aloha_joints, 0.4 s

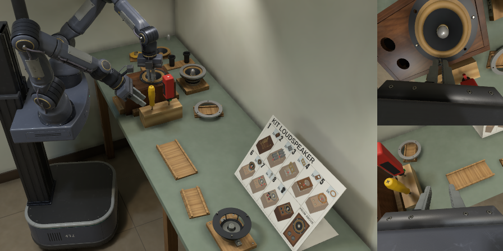R joints 19 1 21 134 95 -15 72, 441 -230 1020, 69 2 -73, 3 -100 0, 36. L joints -6 46 30 88 139 -68 132, 480 27 960, 0 0 -100, 99 -17 0, 8. Torso joints 516. Base. Camera 502 -1731 2109, 7 77 -63, 100 -9 0
[-0.112, 0.799, 0.517, 1.532, 2.424, -1.194, 2.301, 0.07, 0.331, 0.014, 0.374, 2.331, 1.654, -0.266, 1.251, 0.33, 0.516, 0.000, 0.000, 0.000]

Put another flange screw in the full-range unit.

[-0.106, 0.811, 0.508, 1.549, 2.417, -1.172, 2.307, 0.00, 0.331, 0.010, 0.375, 2.332, 1.661, -0.266, 1.245, 0.33, 0.515, 0.000, 0.000, 0.000]
